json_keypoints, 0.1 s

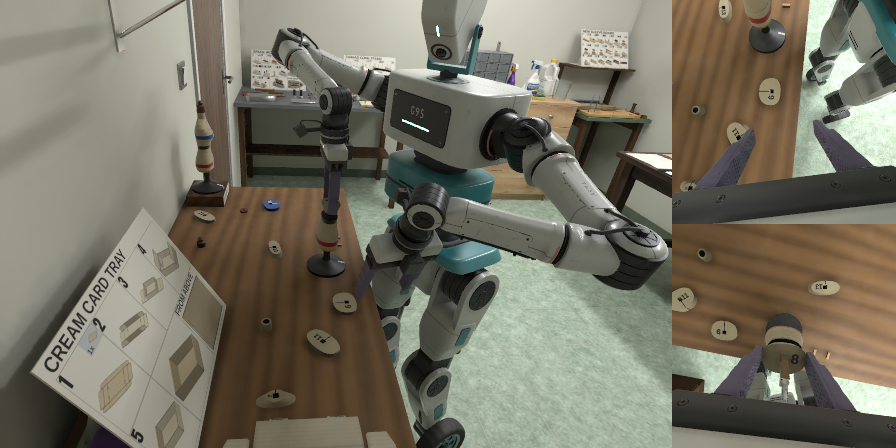R 326 -77 200, -1 0 -100, -35 -94 0, 67. L 358 212 141, -6 -38 -92, -98 17 0, 93. Base. Camera 821 744 667, -47 -74 -48, -86 50 7
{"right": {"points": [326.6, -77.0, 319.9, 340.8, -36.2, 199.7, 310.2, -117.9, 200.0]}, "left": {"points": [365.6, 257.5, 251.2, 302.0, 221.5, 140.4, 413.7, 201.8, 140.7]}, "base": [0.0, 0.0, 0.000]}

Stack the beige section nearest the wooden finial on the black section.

{"right": {"points": [326.3, -77.2, 307.6, 339.0, -40.9, 187.6, 311.8, -113.1, 187.7]}, "left": {"points": [365.6, 257.5, 251.3, 301.9, 221.5, 140.5, 413.6, 201.8, 140.8]}, "base": [-0.1, 0.0, 0.000]}
